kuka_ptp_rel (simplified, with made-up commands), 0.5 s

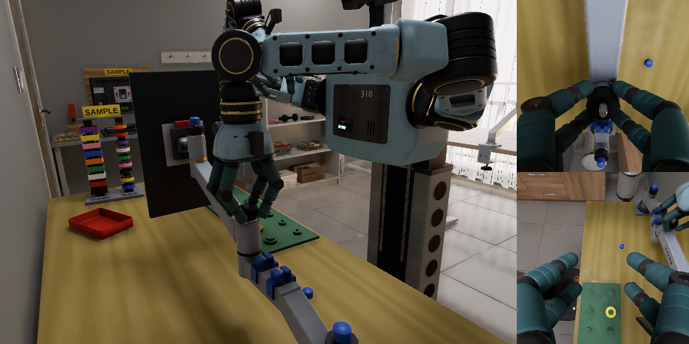R joints 107 34 -68 104 123 -76 76, 379 35 1158, -3 65 -76, 100 4 0, 48, tips 19 -32 131, 19 32 131, -19 32 131, -19 -32 131. L joints 114 33 -112 68 -69 90 -147, 574 225 983, 0 0 -100, -100 -2 0, 18, tips 18 17 131, 19 -17 131, -19 -17 131, -19 18 131. Torso joints 616. Base. Camera 794 665 1180, -47 -84 -27, -87 49 -4

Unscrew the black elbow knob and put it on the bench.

R: PTP_REL {A1 0.02, A2 0.09, A3 0.04, A4 0.15, A5 0.02, A6 0.02, A7 0.06}
R: GRIP(48.5)
L: PTP_REL {A1 0.33, A2 -0.36, A3 -0.66, A4 -0.28, A5 0.61, A6 -0.15, A7 10.34}
L: GRIP(0.0)
L: SET_thumb({thumb_x 0.0, thumb_y -24.7, thumb_z -15.4})
L: SET_index({index_x 0.0, index_y 37.0, index_z -26.7})
L: SET_middle({middle_x 0.0, middle_y 36.8, middle_z -27.7})
L: SET_ring({ring_x 0.0, ring_y -36.5, ring_z -26.5})
